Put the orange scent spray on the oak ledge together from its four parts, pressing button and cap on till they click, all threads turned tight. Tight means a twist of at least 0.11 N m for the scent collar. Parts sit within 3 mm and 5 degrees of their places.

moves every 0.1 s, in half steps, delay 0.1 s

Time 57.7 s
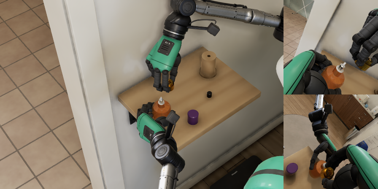C549 R504744470499600498449498414022t515523624i524561625m506560626r490542556l478542551e590722500 L498765466537541584591502459045t515486624i521428626m504426626r488426622l473411610e492742329

R475496477499460499500
R475502477499460499500
R478510483500462500500
R483514489500468500500
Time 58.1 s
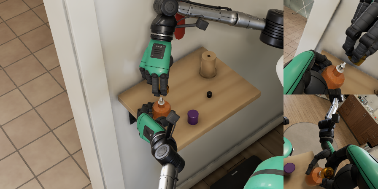C549 R500743465500600498475498403022t515523624i524561625m506560626r490542556l478542551e579720495 L498765466537541584591502459045t515486624i521428626m504426626r488426622l473411610e492742329

R489514498500478500500
hold
R493506502500496500500
R493504502
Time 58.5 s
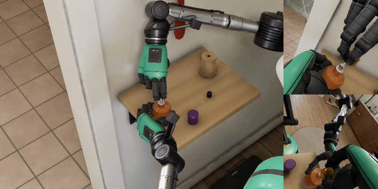C549 R500745464500600498488498401022t515523624i524561625m506560626r490542556l478542551e574719491 L498765466537541584591502459045t515486624i521428626m504426626r488426622l473411610e492742329

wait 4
R490502502
hold
hold
hold
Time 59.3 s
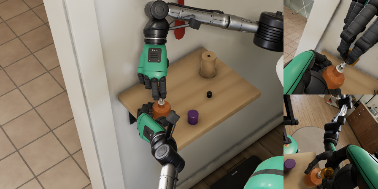C549 R499744464500600498488498401022t515523624i524561625m506560626r490542556l478542551e574719491 L498765466537541584591502459045t515486624i521428626m504426626r488426622l473411610e492742329

R494508497
R495514493497500500500
R495522493
R493526499
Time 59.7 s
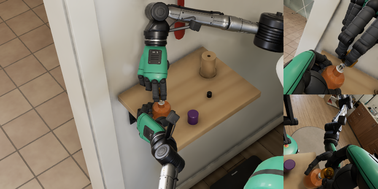C549 R499746463499600497488497401022t515523624i524561625m506560626r490542556l478542551e574720491 L498765466537541584591502459045t515486624i521428626m504426626r488426622l473411610e492742329

R493528502e535510521
R493528502
R493524502
R493522502
